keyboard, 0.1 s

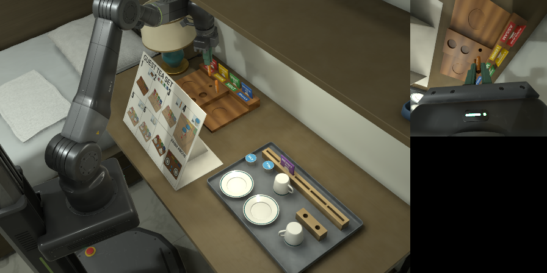R -81 959 1311, 0 100 -1, 43 0 90, 11. Base. Camera 1126, -7 72 69, 100 10 0

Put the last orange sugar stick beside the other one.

> a1 f13 w3 x11
